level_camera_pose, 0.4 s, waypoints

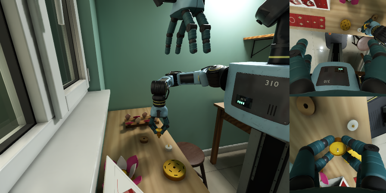R 64 367 603, 0 100 -1, 99 0 -16, 12, tips 19 -13 131, 19 15 130, -19 16 131, -19 -16 131. L 110 -13 391, 0 100 0, -29 0 96, 112, tips 19 66 131, 19 -66 131, -19 -66 131, -19 66 131. Base. Camera 498, -1 30 95, 100 3 0
R516592401500600499599500484012t500500500i500500500m500500500r500500500 L527497348500600500471500596112t500500500i500500500m500500500r500500500 B500500500

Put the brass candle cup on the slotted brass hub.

R518586386500600499594500534000t500502499i500496499m500494498r500505498
